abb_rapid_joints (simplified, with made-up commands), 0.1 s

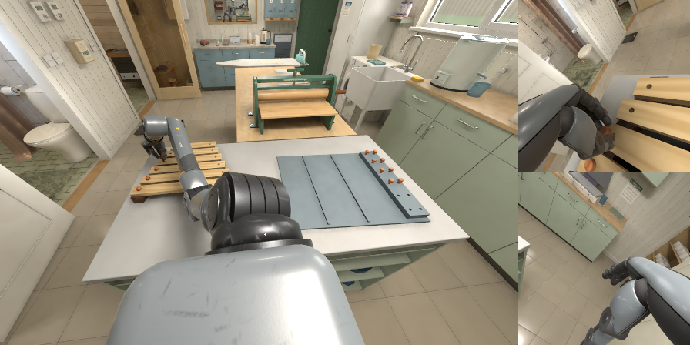R joints 80 53 -44 95 -117 94 -129, 586 -68 339, 0 0 -100, 100 0 0, 96, tips 17 -13 122, 29 106 123, 6 107 125, -18 107 121. L joints -26 32 110 69 -5 -76 31, -312 753 81, 1 0 -100, 79 -62 0, 16, tips 17 -31 124, 25 -62 125, 6 -64 124, -14 -43 56. Torso joints 710. Base. Head 83 45. Camera 60 81 588, 9 71 -70, 99 -12 0
T_ROB_R: MoveAbsJ [79.7,53.2,-44.2,94.7,-116.5,93.8,-129.3], v10, fine, tool0;
T_ROB_R: g_MoveTo 96.0;
T_ROB_R: Set_thumb [16.8,-12.7,121.9];
T_ROB_R: Set_index [29.1,106.0,123.5];
T_ROB_R: Set_middle [5.6,107.0,124.6];
T_ROB_R: Set_ring [-18.0,106.8,121.1];
T_ROB_L: MoveAbsJ [-25.8,32.4,109.8,69.3,-5.1,-76.5,30.8], v10, fine, tool0;
T_ROB_L: g_MoveTo 15.9;
T_ROB_L: Set_thumb [16.8,-30.7,123.5];
T_ROB_L: Set_index [24.9,-62.3,124.6];
T_ROB_L: Set_middle [5.6,-64.0,124.2];
T_ROB_L: Set_ring [-13.6,-42.9,56.1];
Set_torso [710.1];
Set_base [0.0,0.0,0.0];
Set_head [83.1,44.7];

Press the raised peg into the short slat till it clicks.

T_ROB_L: g_MoveTo 19.4;
T_ROB_L: Set_thumb [16.9,-28.2,123.5];
T_ROB_L: Set_index [24.7,-64.4,124.6];
T_ROB_L: Set_middle [5.6,-64.1,124.2];
T_ROB_L: Set_ring [-13.6,-41.9,61.1];
Set_base [0.1,0.0,0.0];
